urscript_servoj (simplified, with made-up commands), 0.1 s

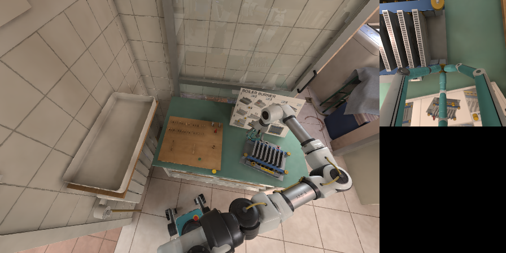R joints 71 97 -66 90 -87 87 166, 412 -594 76, 0 0 -100, 99 15 0, 8, tips 0 -11 200, 9 5 200, -9 6 200. Torso joints 241. Base. Camera 159 -32 988, 47 -18 -86, -36 -93 0
servoj([1.2386, 1.6862, -1.1498, 1.5758, -1.5259, 1.5174, 2.8887])
rq_move(243)
set_thumb([0.000, -0.011, 0.200])
set_index([0.009, 0.005, 0.200])
set_middle([-0.009, 0.006, 0.200])
set_torso([0.241])
set_base([0.000, 0.000, 0.0000])

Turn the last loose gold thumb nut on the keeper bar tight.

servoj([1.2374, 1.6850, -1.1502, 1.5732, -1.5262, 1.5182, 2.8926])
rq_move(242)
set_thumb([0.000, -0.008, 0.199])
set_index([0.009, 0.008, 0.200])
set_middle([-0.011, 0.003, 0.200])
set_base([0.000, 0.000, 0.0001])
